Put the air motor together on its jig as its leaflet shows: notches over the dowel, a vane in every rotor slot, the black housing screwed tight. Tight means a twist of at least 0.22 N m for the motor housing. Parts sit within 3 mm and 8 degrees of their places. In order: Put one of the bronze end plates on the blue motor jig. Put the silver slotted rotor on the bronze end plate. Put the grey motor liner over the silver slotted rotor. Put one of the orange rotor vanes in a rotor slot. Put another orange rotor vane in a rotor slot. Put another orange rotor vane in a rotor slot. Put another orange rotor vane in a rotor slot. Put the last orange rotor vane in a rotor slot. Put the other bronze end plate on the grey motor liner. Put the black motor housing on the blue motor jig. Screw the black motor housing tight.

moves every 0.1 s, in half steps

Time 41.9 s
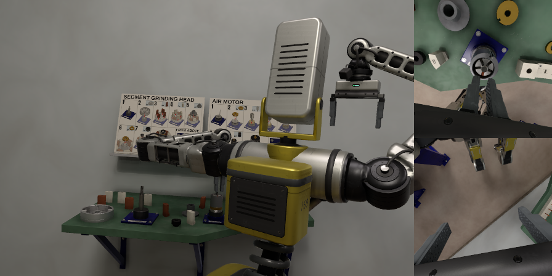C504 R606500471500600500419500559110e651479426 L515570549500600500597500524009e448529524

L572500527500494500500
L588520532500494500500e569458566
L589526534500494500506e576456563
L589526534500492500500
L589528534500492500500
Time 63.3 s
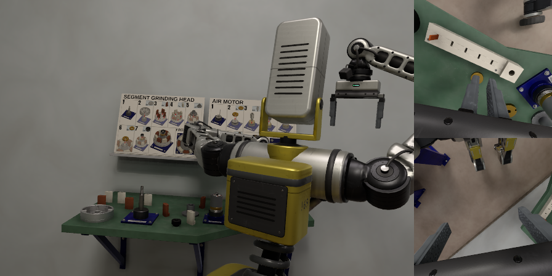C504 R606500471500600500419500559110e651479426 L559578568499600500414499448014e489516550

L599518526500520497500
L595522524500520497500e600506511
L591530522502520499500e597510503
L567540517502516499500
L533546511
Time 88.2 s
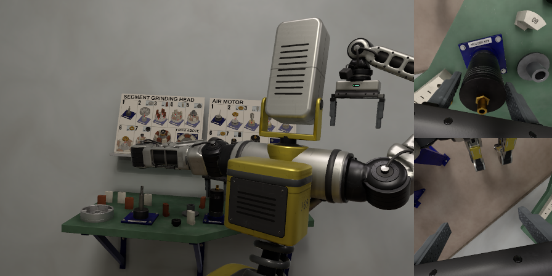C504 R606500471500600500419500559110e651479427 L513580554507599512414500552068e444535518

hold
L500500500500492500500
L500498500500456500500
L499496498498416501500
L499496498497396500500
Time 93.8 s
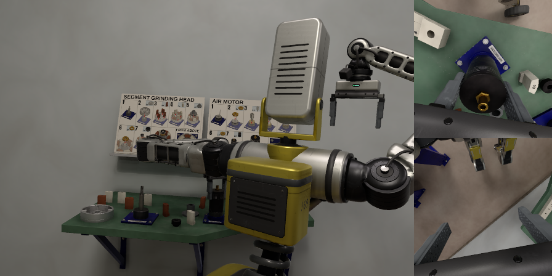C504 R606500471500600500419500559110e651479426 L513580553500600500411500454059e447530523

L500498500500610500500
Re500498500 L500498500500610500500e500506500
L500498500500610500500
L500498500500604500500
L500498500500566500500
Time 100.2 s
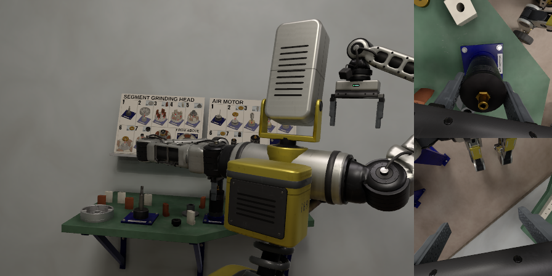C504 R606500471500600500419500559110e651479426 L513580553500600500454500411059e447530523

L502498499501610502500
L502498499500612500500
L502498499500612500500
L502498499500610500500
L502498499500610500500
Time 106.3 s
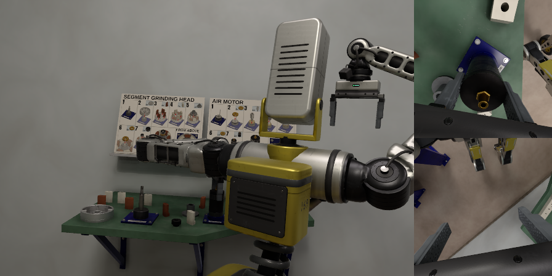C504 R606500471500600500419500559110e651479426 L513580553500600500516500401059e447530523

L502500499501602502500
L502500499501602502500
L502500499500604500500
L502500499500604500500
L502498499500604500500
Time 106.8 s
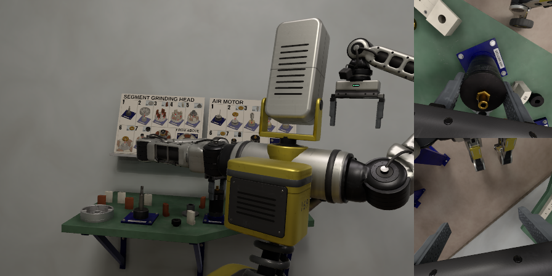C504 R606500471500600500419500559110e651479426 L513580553500600500428500430059e447530523

L502498499500604500500
L502498499500602500500
Re500500500 L502498499500596500500e500508500
L502498499500586500500
L502498499500576500500
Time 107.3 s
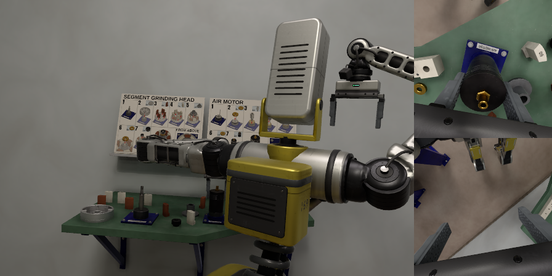C504 R606500471500600500419500559110e651479426 L513580553500600500401500512059e448531523

L500498497500566500500
L500498497500556500500
L500498497500546500500
L500498500500534500500
L500498500500520500500
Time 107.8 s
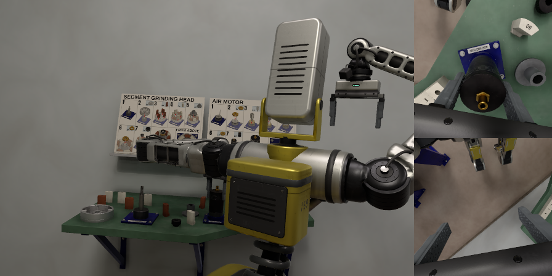C504 R606500471500600500419500559110e651479426 L513580553500600500416500554059e447531523

hold
hold
hold
hold
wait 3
L502496499500502500521
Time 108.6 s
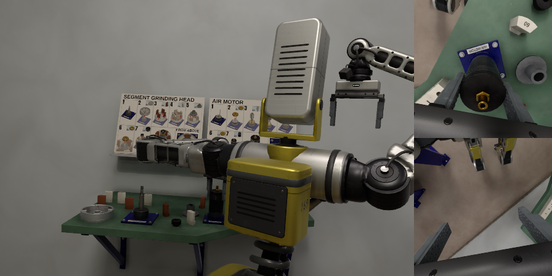C504 R606500471500600500419500559110e651479426 L513580553500600500417500556060e447531523

hold
L500498500
L500502500500502500500
L500490500
L500468500
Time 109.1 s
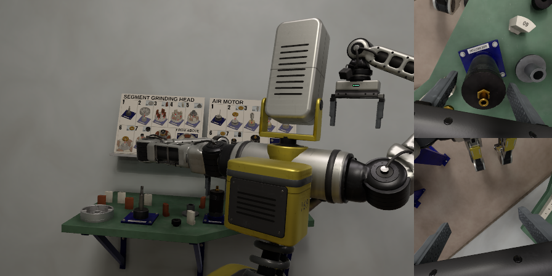C504 R606500471500600500419500559110e651479426 L513578553500600500418500557080e447530523

L500442500
L500422500
L498414491
L498418477
L497434455
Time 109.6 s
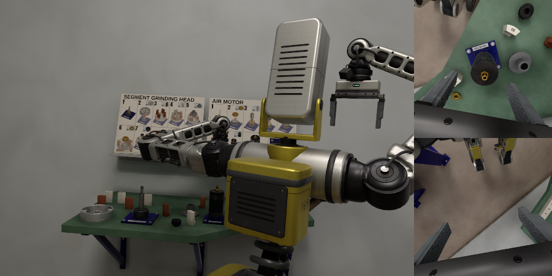C504 R606500471500600500419500559110e651479426 L513557549500600500418500557080e449528526

L496456434
L493476430
L496490444
L497498465
L499500486
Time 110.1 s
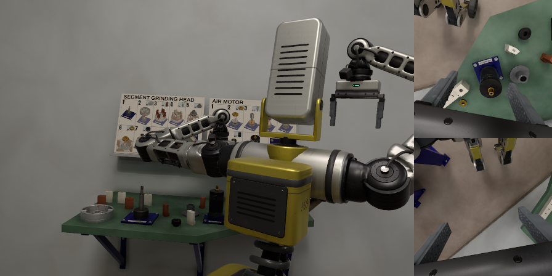C504 R606500471500600500419500559110e651479426 L512552536500600500418500557080e448528524

hold
hold
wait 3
L500502500
hold
hold
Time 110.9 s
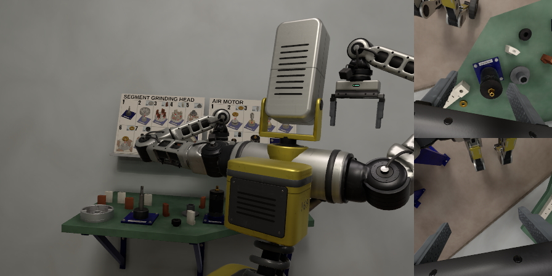C504 R606500471500600500419500559110e651479426 L512552536500600500418500557080e448529524

hold
hold
hold
hold
hold
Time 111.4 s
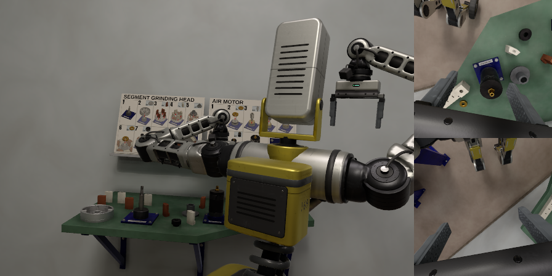C504 R606500471500600500419500559110e651479426 L512552536500600500418500557080e448529524

hold
hold
hold
hold
hold
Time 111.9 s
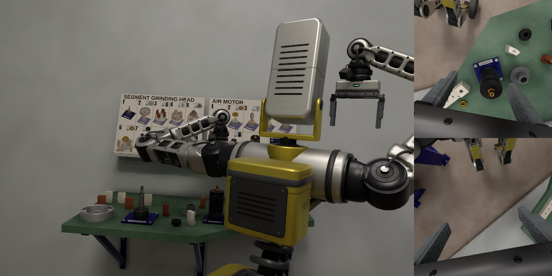C504 R606500471500600500419500559110e651479426 L512552536500600500418500557080e448529524

done
